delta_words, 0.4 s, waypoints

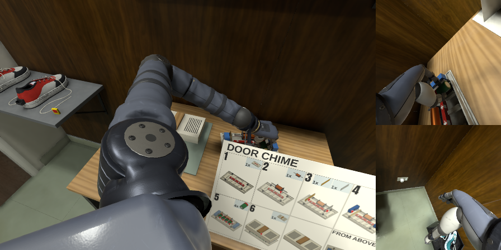R 623 209 -84, 0 100 0, 93 0 36, 96, tips 15 -12 123, 21 106 124, 4 106 125, -13 107 122, -28 104 102. L 317 584 473, 20 95 24, -98 18 8, 11, tips 18 -28 124, 17 -61 125, 7 -45 63, -10 -43 56, -22 -42 51. Head 69 45. Camera 1411, 0 71 71, 100 0 0

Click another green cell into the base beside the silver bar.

R away 1 tipaway 0 L down 11 close 11t502478493i502520492m500500500r501501501l501501500 E500500
